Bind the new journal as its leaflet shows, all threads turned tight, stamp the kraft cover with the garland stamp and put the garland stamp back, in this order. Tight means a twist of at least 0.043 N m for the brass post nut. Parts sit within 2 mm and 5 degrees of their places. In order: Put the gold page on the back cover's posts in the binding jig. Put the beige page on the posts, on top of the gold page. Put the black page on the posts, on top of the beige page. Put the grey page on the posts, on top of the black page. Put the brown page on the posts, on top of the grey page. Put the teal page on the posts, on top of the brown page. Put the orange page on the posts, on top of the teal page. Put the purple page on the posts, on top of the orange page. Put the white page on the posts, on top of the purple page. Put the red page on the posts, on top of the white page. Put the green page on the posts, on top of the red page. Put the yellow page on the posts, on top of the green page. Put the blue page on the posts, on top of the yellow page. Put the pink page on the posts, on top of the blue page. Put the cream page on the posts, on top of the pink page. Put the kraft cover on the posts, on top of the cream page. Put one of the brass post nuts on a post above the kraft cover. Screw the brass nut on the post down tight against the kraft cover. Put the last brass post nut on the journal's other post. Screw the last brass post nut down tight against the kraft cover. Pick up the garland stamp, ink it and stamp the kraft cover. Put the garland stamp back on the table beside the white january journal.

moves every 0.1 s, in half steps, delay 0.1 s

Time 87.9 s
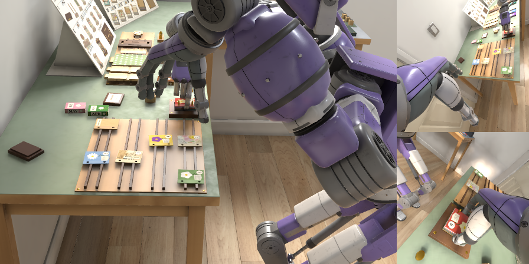C530 R495658581501600498511498401036t515512624i515582625m506544569r490542560e553607639 L495584428500600500569500427096t515512623i521394624m504394625r487393622e558588392

Rm500500501r500500501
Rm500500503r500499503
R500488498m500500504r500499504
R500458492r500499504
R502442475500502500500m500500502
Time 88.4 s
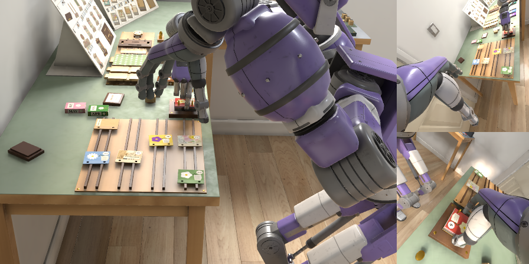C530 R495656581501600498511498401040t515509624i515585625m506544572r490540564e553607639 L495584428500600500569500427096t515512623i521394624m504394625r487393622e558588392

R505456439
R507480407m500500501
R508496393500502500500
R506500395e446524475
R508502395498502500500e440522468
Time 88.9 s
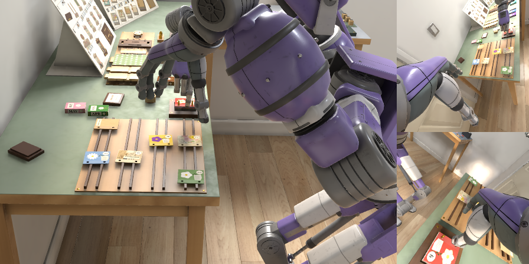C530 R496648562501600499509499400040t515509624i515585625m506544574r490540566e542612634 L495584428500600500569500427096t515512623i521394624m504394625r487393622e558588392

R508500395
R508502395498502500500
R508500393
R508502395500502500500
R508502393
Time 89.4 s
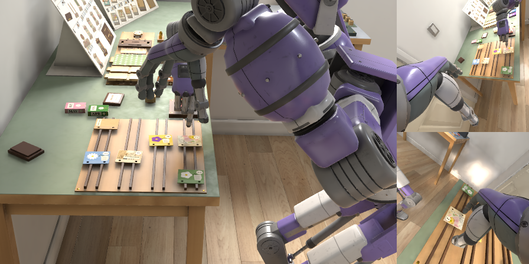C530 R498649535501600498508498400041t515509624i515585625m506544574r490540566e524619621 L495584428500600500569500427096t515512623i521394624m504394625r487393622e558588392

R507502397498502500500
R508502395498502500500e439510421
R508500393
R508502393499502502500
R507506397
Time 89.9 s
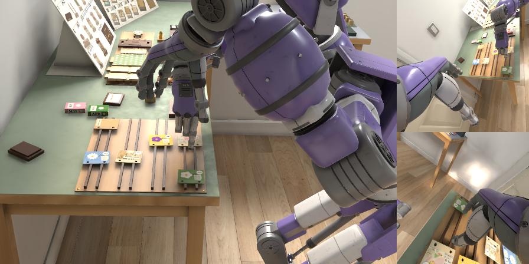C530 R500649507501600499506498400041t515509624i515585625m506544574r490540566e508622599 L495584428500600500569500427096t515512623i521394624m504394625r487393622e558588392

R506512412498502500500
R506522434500502500500
R504526458
R501518481
hold
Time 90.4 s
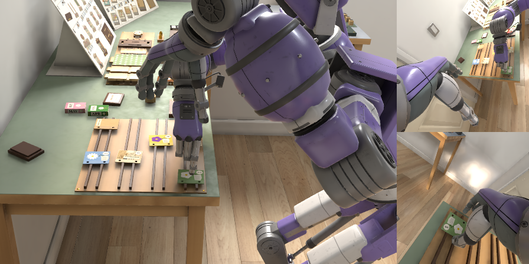C530 R501654490500600499505499400041t515509624i515585625m506544574r490540566e504625585 L495584428500600500569500427096t515512623i521394624m504394625r487393622e558588392

hold
hold
R500516500
R500532500
R500536500
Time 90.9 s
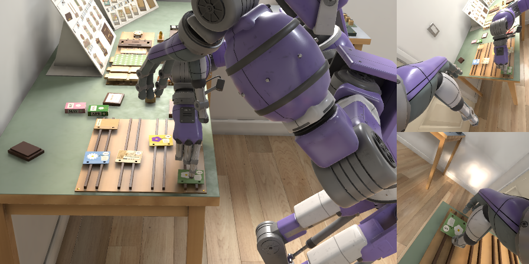C530 R501656489500600498505498400041t515509624i515585625m506544574r490540566e505627586 L495584428500600500569500427096t515512623i521394624m504394625r487393622e558588392

R500528500t500503500i500498500
R502518500t500505500i500495500
R500510500t500501500i500499500
R500502500t501505500i501495500m500500499r500500499
Rt501505500i501495500m500500497r500500497
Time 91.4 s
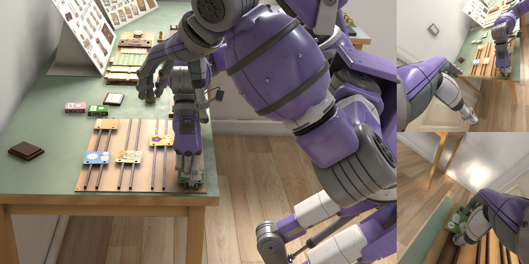C530 R501661489500600498505498400036t515512624i515582625m506544574r490540566e506629586 L495584428500600500569500427096t515512623i521394624m504394625r487393622e558588392

hold
Rt500505500i500495500m500500497r500500497
Rm500500497r500501498
Rt500506500m500500497r500501498
R500496500r500501498
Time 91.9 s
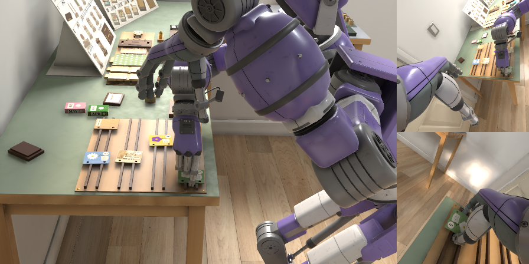C530 R501661490500600498505498400034t515513625i515581626m506544569r490541561e506629586 L495584428500600500569500427096t515512623i521394624m504394625r487393622e558588392

R500474502
R500448508
R497436536t500504499i501496499e496460532
R495444569r500500501
R492466597t500503500i500497500
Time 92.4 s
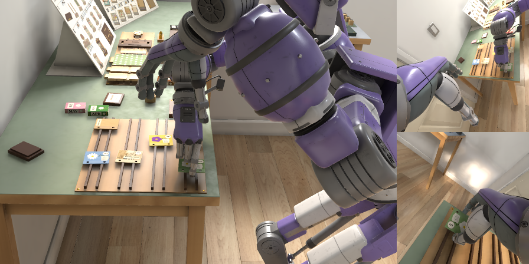C530 R501651494500600498505498400034t515513624i515581625m506544568r490542560e506622592 L495584428500600500569500427096t515512623i521394624m504394625r487393622e558588392

R491488610500498500500m500500501
R492500614
R493502617t500505500i500495500
R491500618m500500499
R490502616501498498500i501494499
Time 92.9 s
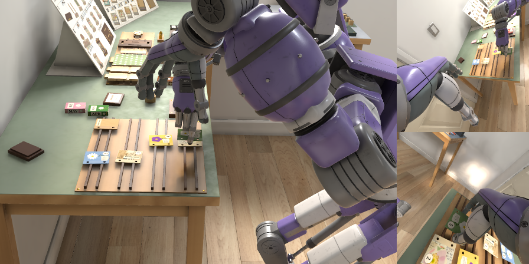C530 R499648523499600498505498400034t515513625i515581626m506544569r490542561e521620617 L495584428500600500569500427096t515512623i521394624m504394625r487393622e558588392

R491502618i501495499r500500499e577470577
R491502618
R489500618500498500500i500496500
R490502616t500504499r500500501
R490500616i500497500m500500501
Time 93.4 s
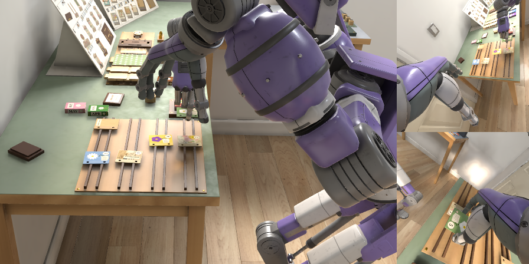C530 R497648552500600497507497400034t515513625i515581625m506544568r490542560e541612633 L495584428500600500569500427096t515512623i521394624m504394625r487393622e558588392

R490500616
R492504605
R493508595502498500500
R495518561i500495500
R497526530t500504500
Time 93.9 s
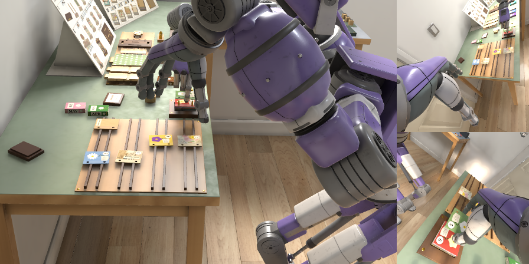C530 R495649579500600497508497400034t515513624i515581625m506544569r490542561e554606639 L495584428500600500569500427096t515512623i521394624m504394625r487393622e558588392

R499522511
hold
Ri500497500
Rt500504500
Rt500503500i501497500
R501504498t500504500i501496500
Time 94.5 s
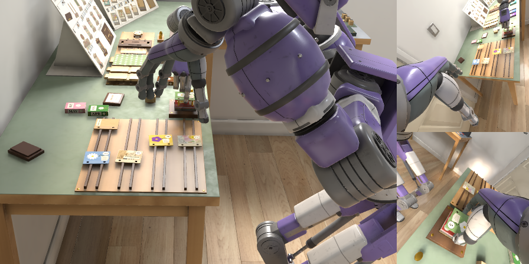C530 R495653582500600498508498400034t515513624i515581625m506544569r490542561e554606639 L495584428500600500569500427096t515512623i521394624m504394625r487393622e558588392

R501506498500502500500
R500508500t500505500i500495500
R500508502m500500499
R500510500r500500499
R500510500
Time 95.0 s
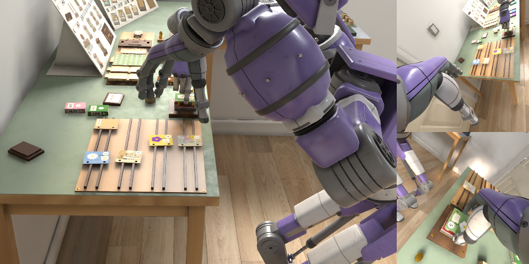C530 R495654581500600498507498400034t515513625i515581626m506544568r490542561e555607639 L495584428500600500569500427096t515512623i521394624m504394625r487393622e558588392

R500514500
R500516500
R500512500t500504500i500496500r500500501
Rm500500501
hold
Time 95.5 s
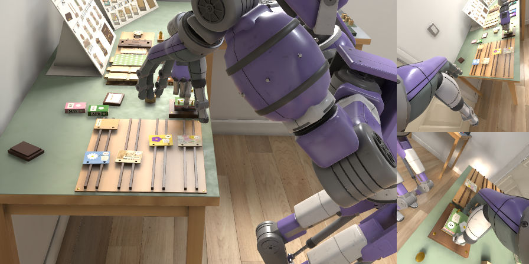C530 R495657581500600498507498400034t515513625i515581626m506544568r490542560e555607639 L495584428500600500569500427096t515512623i521394624m504394625r487393622e558588392

hold
Rt500505499i501495499
Rm500500499r500500499
hold
Rt500502500i500498500
Rt500500501i500500501m500500501r500500501
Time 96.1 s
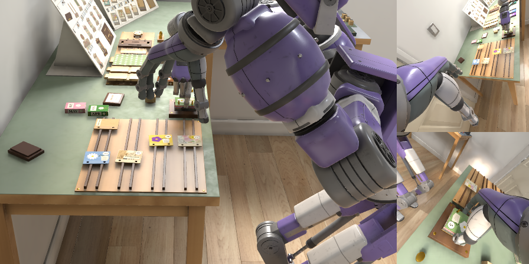C530 R495657581500600498507498400034t515513624i515581625m506544568r490542560e555607639 L495584428500600500569500427096t515512623i521394624m504394625r487393622e558588392

Rt500499500i500501500r500500501
Rt500498500i500501500
Rt500498500i500502500
Rt500497500i500503500
Rm500500501r500500501
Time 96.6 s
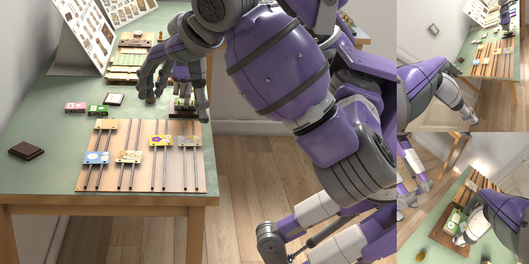C530 R495657581500600498507498400038t514510625i515584626m506544569r490542561e555607639 L495584428500600500569500427096t515512623i521394624m504394625r487393622e558588392

Rm500500503r500499503
R499482494m500500504r500499504
R497450486
R490442459m500500502r500500502e473498492
R479464425
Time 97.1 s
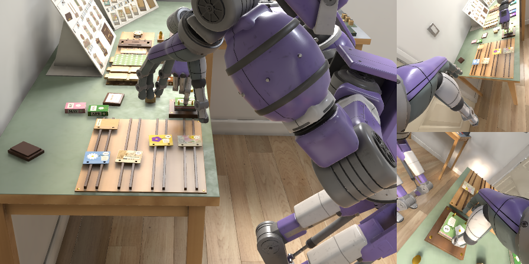C530 R494650578500600498507498400040t515509624i515585625m506544573r490541565e552607638 L495584428500600500569500427096t515512623i521394624m504394625r487393622e558588392

R470490398500502500500m500500501
R469502388
R469502388
R470502390500502500500e418526445
R470504390
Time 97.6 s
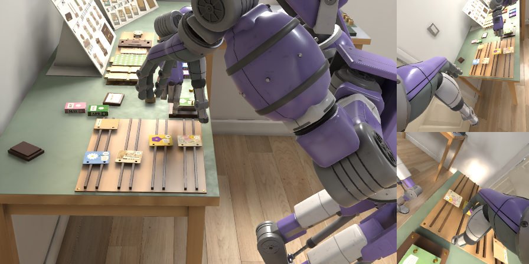C530 R486649551500600499506498400040t515509624i515585625m506544574r490541566e531616627 L495584428500600500569500427096t515512623i521394624m504394625r487393622e558588392

R470506392
R474514407498502500500
R483526432
R491528463
R497516486
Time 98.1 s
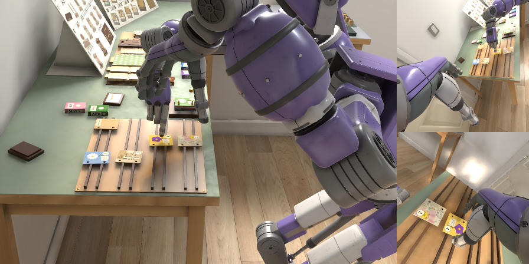C530 R481653531501600498505498400040t515509624i515585625m506544574r490541566e518621613 L495584428500600500569500427096t515512623i521394624m504394625r487393622e558588392

hold
R500500500
hold
R500508500
R500524500
R500534500
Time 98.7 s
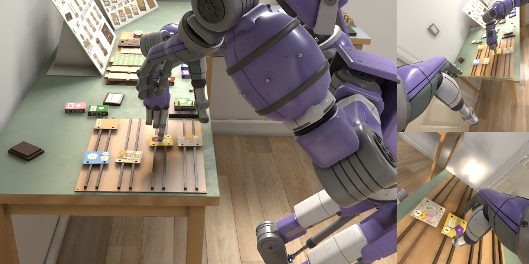C530 R480656530500600498504498400040t515509624i515585625m506544574r490541566e519622613 L495584428500600500569500427096t515512623i521394624m504394625r487393622e558588392

R500532500
R500524500t500504500i500495500
R500514500i500496500m500500499
Rt500501500i500499500m500500501
Rt500501500i500498500
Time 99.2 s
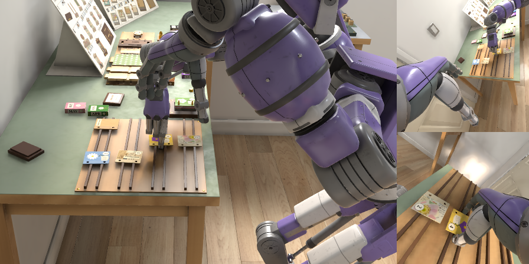C530 R480661530500600498505498400036t515511624i515582625m506544575r490541566e519625613 L495584428500600500569500427096t515512623i521394624m504394625r487393622e558588392

Rt501504500i501495500m500500498r500500498
Rr500500497
Rt500505500i500495500m500500497
Rm500500497r500500497
Rt500505500i500495500m500500497
R500488500t500506499m500500497r500501498
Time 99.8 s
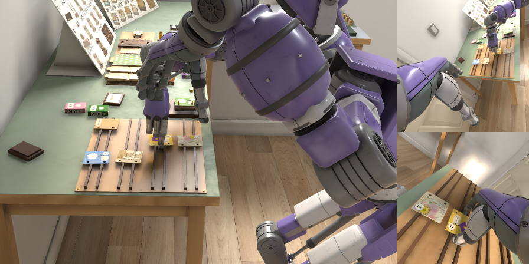C530 R480661530500600498505498400035t515512625i515580626m506544570r490541561e519624613 L495584428500600500569500427096t515512623i521394624m504394625r487393622e558588392

R500462500e493478504
R504442517500502500500t500504499
R514436546t500503500i500496499
R522450577500504500500t500502500i500497499m500500501r500499501
R527476596500504500500m500500502
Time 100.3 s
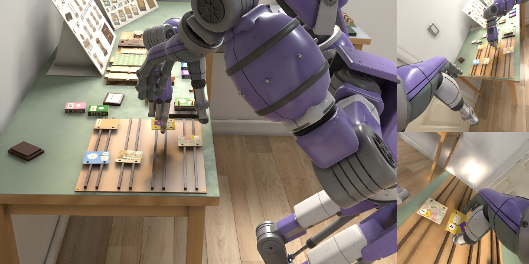C530 R483649538500600498503498400035t515512624i515580625m506544568r490541561e523618620 L495584428500600500569500427096t515512623i521394624m504394625r487393622e558588392

R529494606500504500500i500498500r500499502
R530500608t500505500i500496500r500500501
R529500606500504498500
R530502608t500505500i500495500m500500499r500501499
R529502604502504500500i501495500
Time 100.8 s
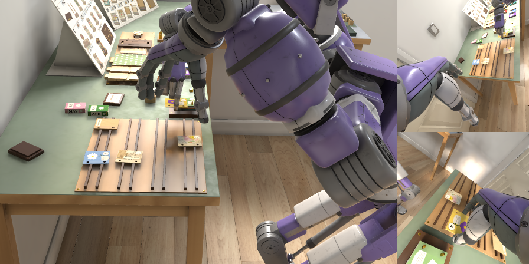C530 R490648566500600497499497400034t515513624i515580625m506544570r490541562e545611635 L495584428500600500569500427096t515512623i521394624m504394625r487393622e558588392

R526506594t500504500
R520514571502502500500i501496500
R511524543t500503500i500497500
R504524516
R501514504t500504500i500496500
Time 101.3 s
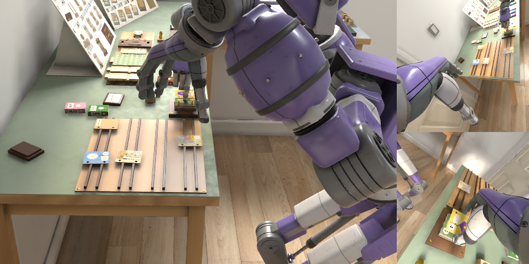C530 R495652581499600498498498400035t515512624i515580625m506544569r490542561e557605640 L495584428500600500569500427096t515512623i521394624m504394625r487393622e558588392

hold
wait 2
R500502500500502498500
R500504500
R500506500
R500508500t500503500m500500501
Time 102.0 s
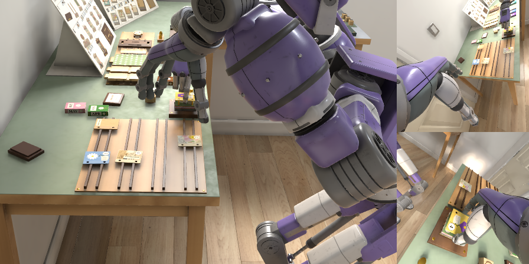C530 R495653581500600498497498400035t515512624i515580626m506544569r490542561e557605640 L495584428500600500569500427096t515512623i521394624m504394625r487393622e558588392

R500510500r500499501
R500510500i500497500
R500512500
R500512500
R500510500t500505500i500496500
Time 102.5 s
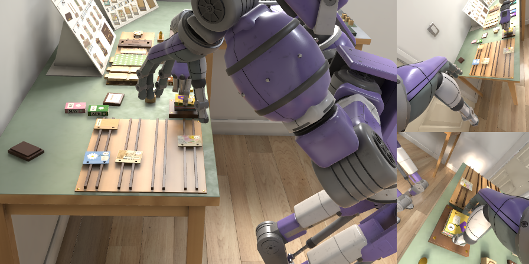C530 R495656581500600498497498400035t515512625i515580626m506544570r490541562e557606640 L495584428500600500569500427096t515512623i521394624m504394625r487393622e558588392

Rm500500499r500500499
hold
Rt500503500
hold
Rt500502500i501497500m500500501r500500501
Rt500501500i500499500
Rt500501500i500501500m500500499r500500499
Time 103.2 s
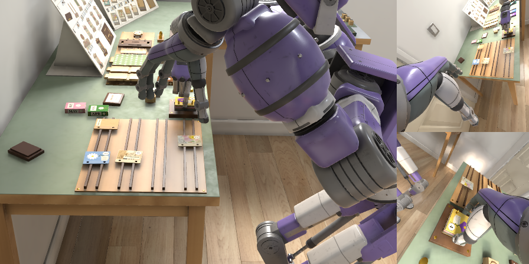C530 R495657581500600498497498400035t515512625i515580626m506544569r490541562e557606640 L495584428500600500569500427096t515512623i521394624m504394625r487393622e558588392

Rt500499500m500500499r500500499
Rt500498500i500502500
Rt500497500i500502500
Rt500497500i500503500
Rt500498500i500503500m500500503r500500502
R500498500m500500504r500500504
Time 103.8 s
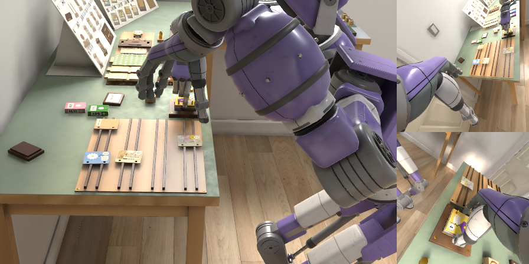C530 R495657581500600498497498400040t514509625i515584626m506544569r490541561e557606640 L495584428500600500569500427096t515512623i521394624m504394625r487393622e558588392

R497478495m500500504
R490450486r500500503e485490498
R474448463m500500502e460510488
R455470437500498502500m500500501e431534474
R444494417e409546459
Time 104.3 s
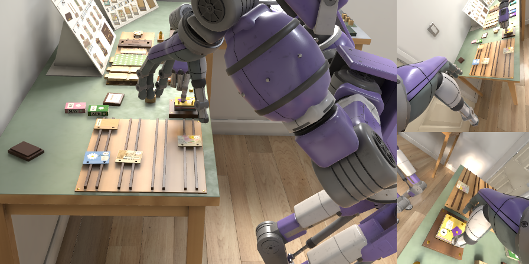C530 R492648576500600498497498400041t514508625i515585626m506544574r490540566e549608637 L495584428500600500569500427096t515512623i521394624m504394625r487393622e558588392

R438500411500498500500e405538452
R440502412500498500500
R440502412
R441502414499498502500
R443502413499496502500
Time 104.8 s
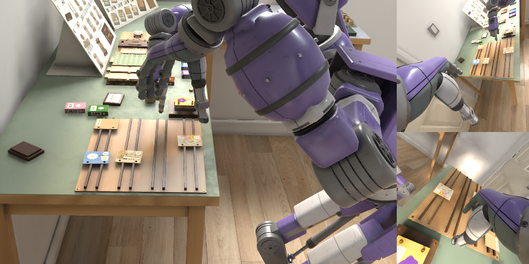C530 R476649554501600498499498400041t514508625i515585626m506544574r490540566e526616623 L495584428500600500569500427096t515512623i521394624m504394625r487393622e558588392

R441502414
R441502416500498502500
R441502414500498500500
R440502412e441490414
R441502414500498502500
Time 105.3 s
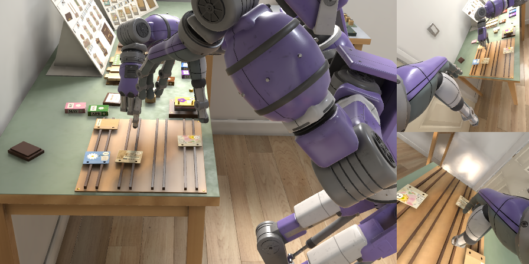C530 R461649532501600498502498400041t514508625i515585626m506544574r490540566e508618602 L495584428500600500569500427096t515512623i521394624m504394625r487393622e558588392

R441502414
R441504416499498502500
R444508419499498502500
R454516433
R467528453500498502500
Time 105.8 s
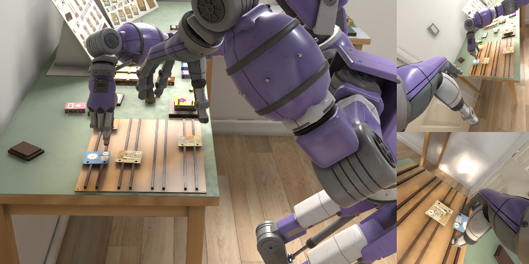C530 R446650510501600498504498400041t514508625i515585626m506544574r490540566e499614576 L495584428500600500569500427096t515512623i521394624m504394625r487393622e558588392

R480526478
hold
hold
R500500500
hold
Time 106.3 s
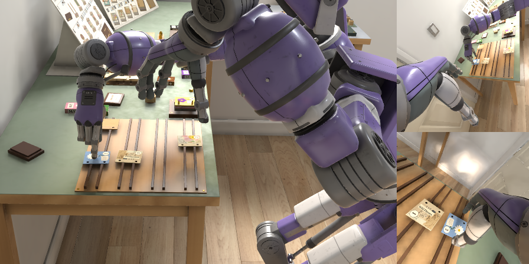C530 R443654506500600498505498400041t514508625i515585626m506544574r490540566e498614572 L495584428500600500569500427096t515512623i521394624m504394625r487393622e558588392

R500512500
R500526500
R502534500
R502530500t500499500i500501500
R500522500t500503500i500497500
